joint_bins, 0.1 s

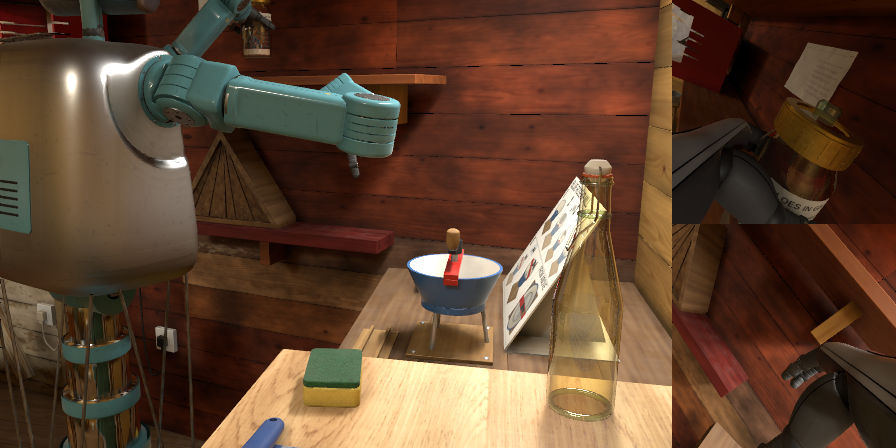R joints 60 71 -52 123 48 -53 34, 522 -281 303, 36 0 -93, 87 36 34, 89, tips 16 -5 124, 21 98 126, 4 98 125. L joints 97 -5 -41 69 164 109 -56, 651 114 629, 93 -6 -35, -7 -100 0, 74, tips 14 -3 125, 20 -91 126, 3 -92 126. Torso joints 363. Base. Camera -706 -1032 462, 82 54 -21, 55 -83 -1

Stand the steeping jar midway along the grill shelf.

128 128 128 128 128 128 128 236 128 128 128 128 128 128 128 128 128 128 128 128 127 128 128 128 156 128 128 128 128 128 128 128 128 128 128 127 127 139
